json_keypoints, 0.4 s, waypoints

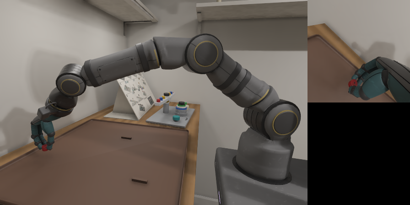R 653 180 49, 0 1 -100, 100 -9 0, 9, tips 13 27 105, 20 50 105, 6 46 105. Base. Camera 248 519 283, 26 -94 -23, -96 -27 3
{"arm": {"points": [652.8, 179.3, 169.1, 639.0, 181.4, 49.1, 667.7, 178.7, 49.2], "thumb": [12.6, 26.5, 104.6], "index": [20.1, 49.9, 105.2], "middle": [5.5, 45.9, 104.8]}, "base": [0.0, 0.0, 0.000]}

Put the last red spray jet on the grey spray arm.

{"arm": {"points": [619.9, 83.5, 199.8, 609.9, 85.8, 79.8, 629.7, 82.9, 79.8], "thumb": [12.5, 33.6, 102.7], "index": [19.6, 46.8, 104.3], "middle": [5.4, 43.6, 103.9]}, "base": [0.0, -0.1, 0.000]}
